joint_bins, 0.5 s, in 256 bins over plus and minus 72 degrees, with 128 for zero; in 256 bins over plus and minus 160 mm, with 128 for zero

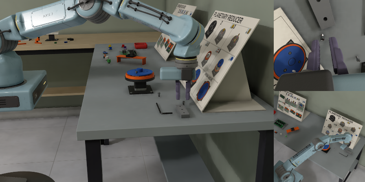R joints 19 69 -21 43 -3 84 41, 695 -312 34, 0 0 -100, -99 17 0, 17. Torso joints 416. Camera 469 -1267 349, 8 95 -29, 100 -9 -2

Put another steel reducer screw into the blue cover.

128 129 128 130 129 125 129 61 128
